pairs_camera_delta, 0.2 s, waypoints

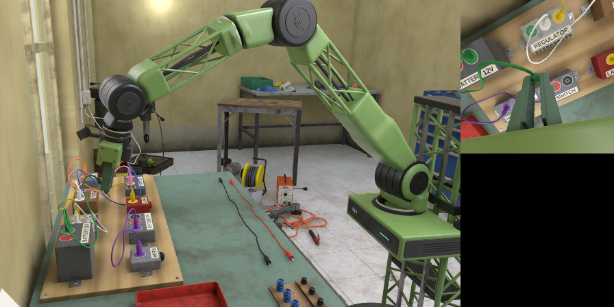R -309 91 1036, -26 91 33, -5 -35 93, 10. Base. Camera 1374, 2 -96 -27

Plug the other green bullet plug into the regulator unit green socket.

position x=-74 y=+26 z=+12 rotation rx=-3.1 ry=-0.5 rz=+17.6 grip=-10 | base forward=+0 left=+0 turn_left=+0.0
